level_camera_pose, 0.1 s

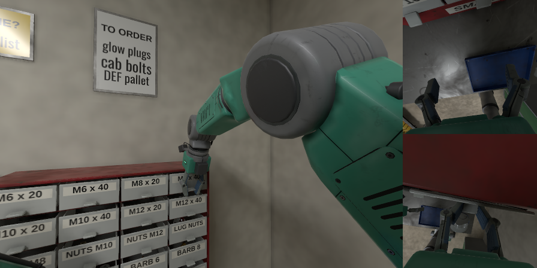R -33 175 575, -16 93 34, 90 -1 44, 27. L -279 516 327, 0 100 0, 89 0 45, 116. Base. Head -26 -1. Camera 1568, 0 -2 100, 100 0 0
R492544394484593534590499544027 L430629332500600500589500545116 B500500500 E500500

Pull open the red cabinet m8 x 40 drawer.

R493544392484593534590499544000
